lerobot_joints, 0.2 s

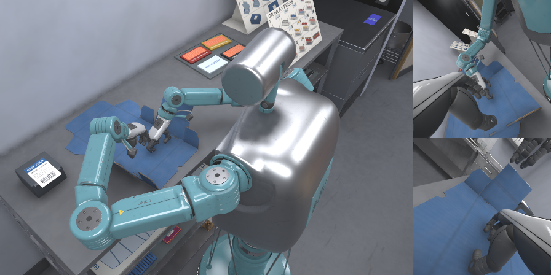R joints 51 20 -53 89 64 -70 -31, 473 -15 -1, 1 1 -100, 18 98 1, 29, tips 16 16 107, 16 77 108, 6 43 74. L joints 87 54 -76 114 101 -61 -28, 431 136 166, 7 -2 -100, -11 99 -3, 50, tips 16 -13 124, 21 -76 125, 4 -79 125. Torso joints 327. Base. Camera -160 666 1040, 35 -58 -73, -85 -53 2
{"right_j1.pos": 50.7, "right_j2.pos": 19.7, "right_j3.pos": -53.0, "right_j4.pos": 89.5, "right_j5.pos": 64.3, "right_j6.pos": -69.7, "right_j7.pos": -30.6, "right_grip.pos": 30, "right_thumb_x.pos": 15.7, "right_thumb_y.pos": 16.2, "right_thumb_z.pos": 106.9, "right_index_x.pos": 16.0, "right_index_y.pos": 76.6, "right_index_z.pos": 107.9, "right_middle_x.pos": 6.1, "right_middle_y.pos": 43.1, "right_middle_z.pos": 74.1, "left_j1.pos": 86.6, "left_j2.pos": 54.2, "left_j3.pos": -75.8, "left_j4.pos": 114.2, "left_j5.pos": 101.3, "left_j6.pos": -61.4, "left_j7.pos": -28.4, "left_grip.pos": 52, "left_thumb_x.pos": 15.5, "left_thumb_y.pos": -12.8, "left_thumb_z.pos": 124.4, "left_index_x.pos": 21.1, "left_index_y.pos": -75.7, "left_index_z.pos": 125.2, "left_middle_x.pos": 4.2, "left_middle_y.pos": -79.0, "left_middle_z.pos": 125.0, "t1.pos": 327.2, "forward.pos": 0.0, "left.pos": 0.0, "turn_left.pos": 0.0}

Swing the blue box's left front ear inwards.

{"right_j1.pos": 49.8, "right_j2.pos": 19.2, "right_j3.pos": -53.6, "right_j4.pos": 86.9, "right_j5.pos": 64.4, "right_j6.pos": -68.7, "right_j7.pos": -32.6, "right_grip.pos": 35, "right_thumb_x.pos": 12.9, "right_thumb_y.pos": 14.8, "right_thumb_z.pos": 107.7, "right_index_x.pos": 15.0, "right_index_y.pos": 83.5, "right_index_z.pos": 109.9, "right_middle_x.pos": 6.1, "right_middle_y.pos": 43.2, "right_middle_z.pos": 74.1, "left_j1.pos": 86.3, "left_j2.pos": 57.7, "left_j3.pos": -76.2, "left_j4.pos": 120.6, "left_j5.pos": 100.5, "left_j6.pos": -63.8, "left_j7.pos": -29.0, "left_grip.pos": 31, "left_thumb_x.pos": 15.5, "left_thumb_y.pos": -23.2, "left_thumb_z.pos": 124.4, "left_index_x.pos": 21.1, "left_index_y.pos": -63.6, "left_index_z.pos": 125.2, "left_middle_x.pos": 4.2, "left_middle_y.pos": -66.9, "left_middle_z.pos": 125.0, "t1.pos": 326.3, "forward.pos": 0.0, "left.pos": 0.0, "turn_left.pos": 0.0}
